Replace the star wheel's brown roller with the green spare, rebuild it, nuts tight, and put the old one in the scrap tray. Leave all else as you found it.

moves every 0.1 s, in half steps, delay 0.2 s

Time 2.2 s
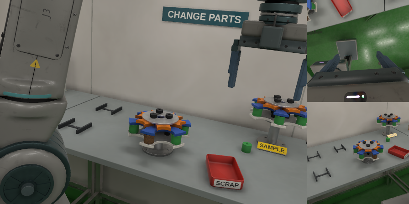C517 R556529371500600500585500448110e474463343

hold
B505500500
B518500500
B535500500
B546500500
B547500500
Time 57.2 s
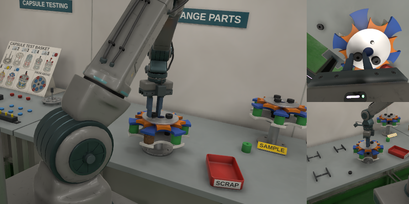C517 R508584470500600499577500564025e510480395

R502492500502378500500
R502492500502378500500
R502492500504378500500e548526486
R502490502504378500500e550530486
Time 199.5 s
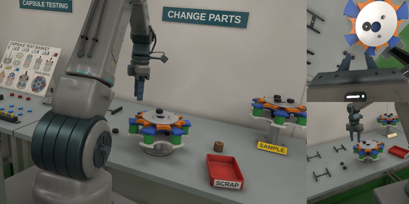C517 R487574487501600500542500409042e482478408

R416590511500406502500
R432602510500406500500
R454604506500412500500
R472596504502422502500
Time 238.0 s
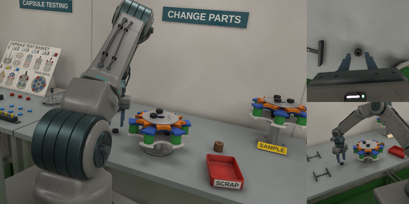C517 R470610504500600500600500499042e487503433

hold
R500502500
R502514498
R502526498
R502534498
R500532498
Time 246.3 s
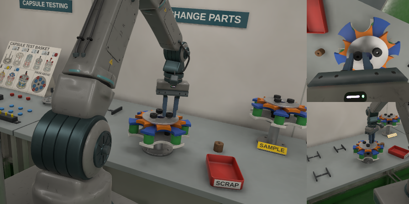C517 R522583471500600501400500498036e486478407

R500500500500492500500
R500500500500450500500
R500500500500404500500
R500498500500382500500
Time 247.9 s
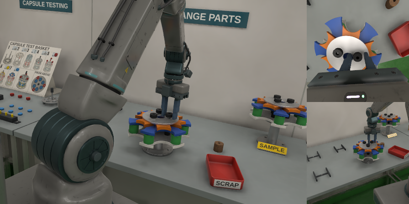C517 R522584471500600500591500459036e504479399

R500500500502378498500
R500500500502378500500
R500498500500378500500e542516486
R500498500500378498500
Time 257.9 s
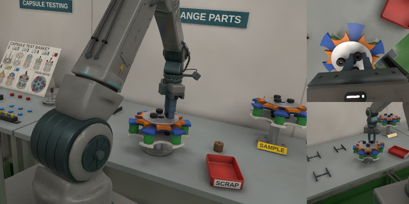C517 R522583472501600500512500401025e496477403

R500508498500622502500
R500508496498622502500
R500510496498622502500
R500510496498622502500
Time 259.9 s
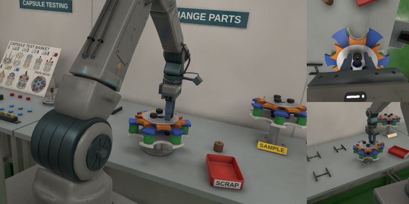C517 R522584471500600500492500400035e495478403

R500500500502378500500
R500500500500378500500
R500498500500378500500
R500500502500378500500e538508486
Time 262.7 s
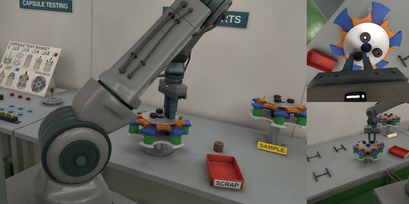C517 R522584471500600500466500594025e524487392

R500502498498622502500
R498502498498622502500
R500504498498624502500
R500504498496624502500
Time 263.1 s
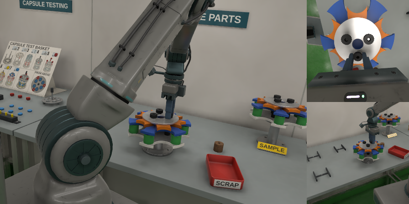C517 R523584471500600501553499585025e515482395

R500504498496622502500
R500504498498622502500e472494514
R500504498498622502500
R500506498498622502500
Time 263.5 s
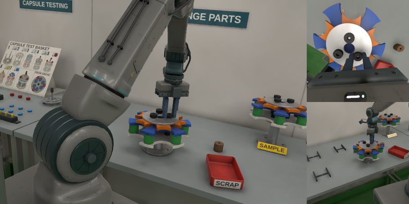C517 R522584471500600501599499512025e507479397

R500506498498622502500
R500506498498622502500
R500506498498624502500
R500506498498624502500
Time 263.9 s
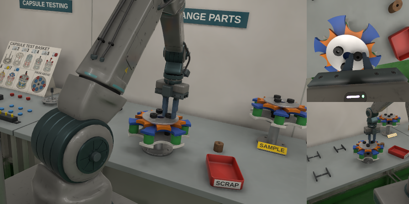C517 R522584471501600500572500430025e500478400

R500506498498622502500
R500508498498622502500e480500512
R500508498498622502500
R500508498498622502500
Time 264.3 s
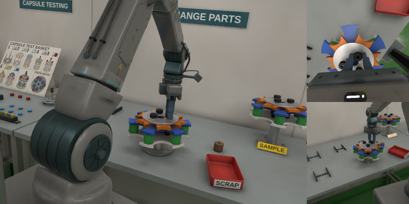C517 R522584472500600500490500401025e495478403

R500508496498622500500
R502508496498622500500
R502508496498624500500
R500508496498616502500
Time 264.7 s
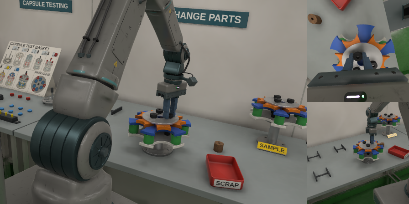C517 R522583472500600501416501446025e489477406

R500508496498572502500
R500508496498528500511
hold
hold
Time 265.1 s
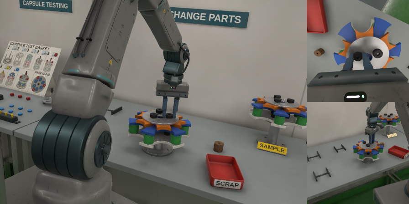C517 R522584472501600501400501498030e485478408

hold
R500500500500490502500
R500500500500450502500
R500500500500404500500
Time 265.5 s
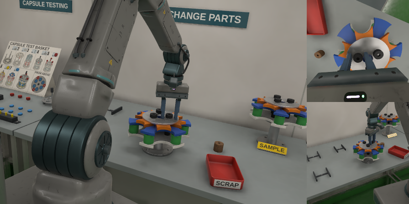C517 R522584471500600500400500498036e485478408

R500500500500382500500e532498484
R500498500500378500500
R500498500502378500500
R500500502502378500500
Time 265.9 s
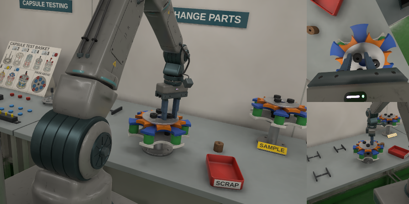C517 R523585471500600500431500427036e491478405

R500500500500378500500
R500500500500378500500
R500498500500378500500
R500498500500378500500
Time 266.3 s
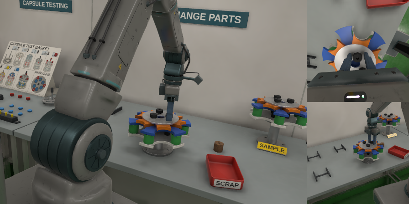C517 R522585471500600500514500401036e496478403

R500500500500376500500
R500500500502376500500e536506484
R500500500502378500500
R500500500500378500500
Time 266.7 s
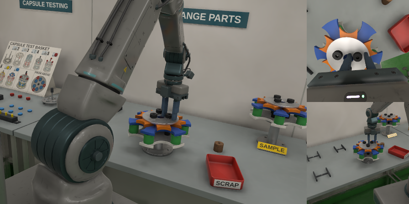C517 R522584471500600500586500450036e503479400

R498500500500378500500
R500498500500378500500
R502498500502378500500
R500498502502378498500
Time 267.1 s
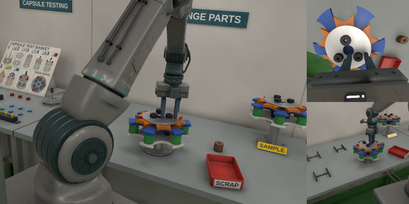C517 R522585471500600500593500536036e510481397

R500500500502378498500e540516486
R500500500500378498500
R502500500500378500500
R500498500502378500500
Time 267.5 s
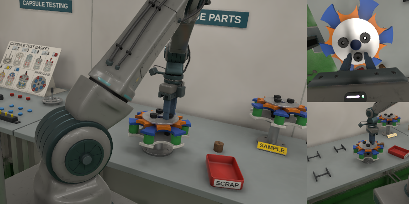C517 R522585471500600500530500595036e518484394

R500498500502378500500
R500498498502386498500
R500500500502428498500
R500500500500474500500
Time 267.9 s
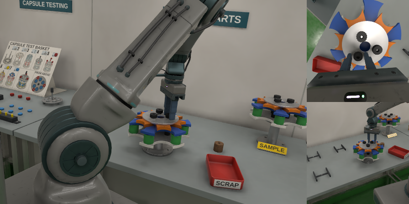C517 R523584471500600500446500584036e526488391

hold
R500500500500500500500
R498502500500500500464
R498500500
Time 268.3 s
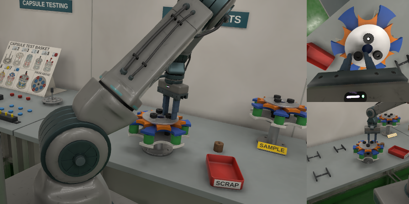C517 R523584471500600500437500577036e527489391

hold
hold
R500500500500508500500
R500500500500550500500e490492504
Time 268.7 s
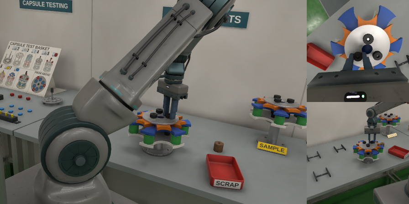C517 R522585471500600500437500577025e527489391

R500500500500596500500
R500502500498618502500
R500502500498620502500
R500502498498622502500
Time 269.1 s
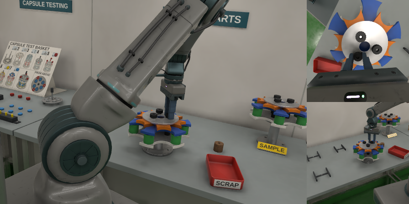C517 R522584471500600500478500597025e524487392

R500504498498622502500
R500504498498622502500
R500504498498622502500
R500504498498622502500e470492514
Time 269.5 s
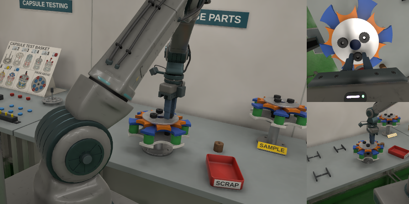C517 R522584471500600501570500571025e513481396

R500504498496622502500
R500504498496622502500
R500506498498622502500
R500506498498622502500
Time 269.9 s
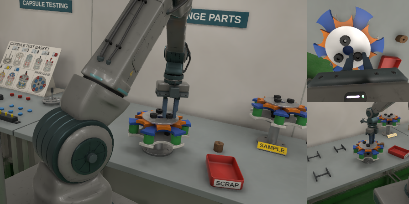C517 R522584472500600501599500490025e506479398

R500506498498622502500
R500506498498622502500
R500506498498622502500e480500512
R500506498498622502500
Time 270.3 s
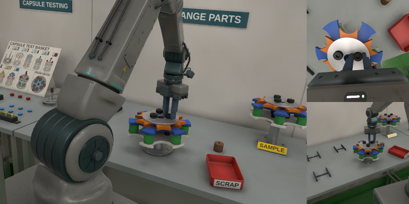C517 R522584472501600500554500416025e499478402

R500508498498622502500
R500508498500622502500
R500508498500620502500
R500508498498616500500
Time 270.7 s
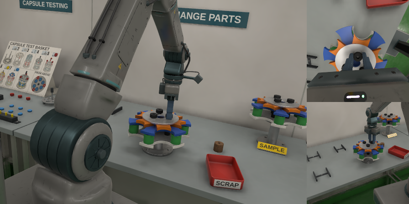C517 R522584472500600500469500405025e493478404

R500508498498608500500
R500508498498596500500
R500508498498584500500
R500508498498560500500
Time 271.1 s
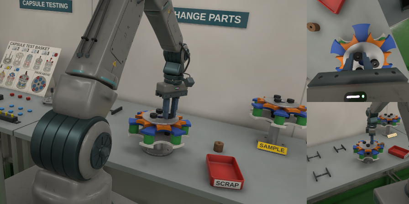C517 R522584472500600501411500454025e488478406

R500508498498536500500
R500508498500526500500
R500508498500524500500
R500508498498522500500
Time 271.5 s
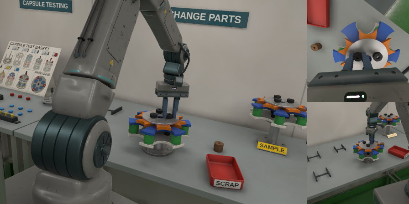C517 R522584472500600501401500484025e486478408

R500508498498520500500
R500508498498514500500
hold
hold
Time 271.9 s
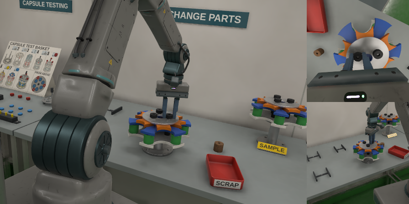C517 R522584472500600501400500496025e485478408

R500500500500500500500
hold
hold
hold
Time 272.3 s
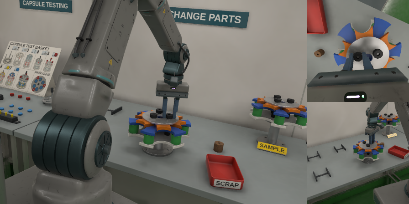C517 R522584472500600500400500497025e485478408

R500500500500500500517
hold
hold
hold
hold
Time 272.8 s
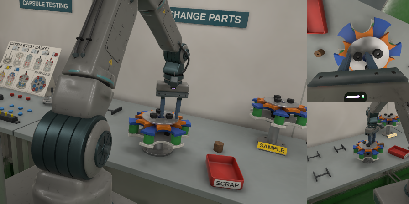C517 R522584472500600501400500497042e485478408

R500490498
R502476498498500500514
R520462502500474500500
R544458508500440500500
R576474512500412500500
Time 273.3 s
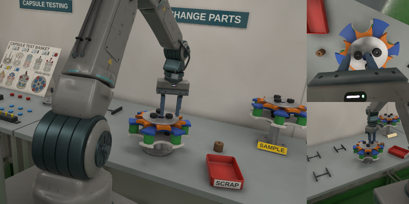C517 R524579472500600500400500490056e485477406

R598496517500396500500
R608518521500390500500
R608530521500388500500
R604542519502388500500
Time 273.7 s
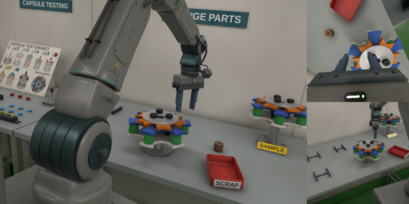C517 R542577475500600500431500427056e498482409

R600550517502386500500
R592560515502386500500
R584570515502388500500
R568578512502394500500
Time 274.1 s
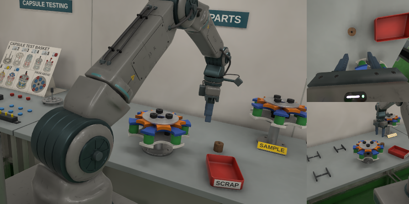C517 R563587479500600500507500400056e516496413

R550580510502402498500
R528564506502426498500
R512544502500452498500
R502522500500476498500
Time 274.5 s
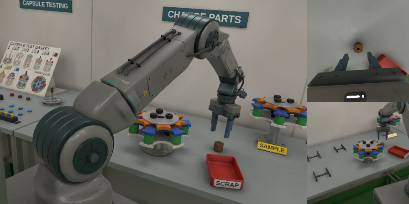C517 R575603481500600500569500427056e529510415

hold
hold
hold
R500510500
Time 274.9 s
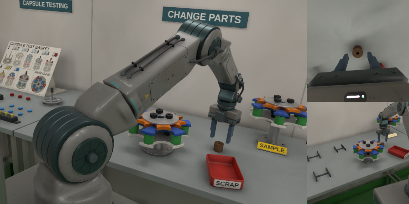C517 R575606481500600500576500435056e529512415

R500522500
R500534500
R500540500
R500536500e512520500
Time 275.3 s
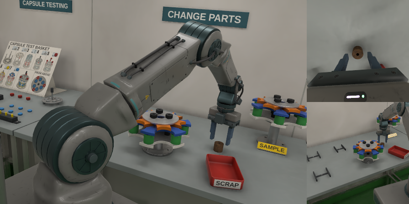C517 R575610481500600500576500435056e530514416

R500526500e512516498
R500512500e506508500
R500504500e500502502
hold
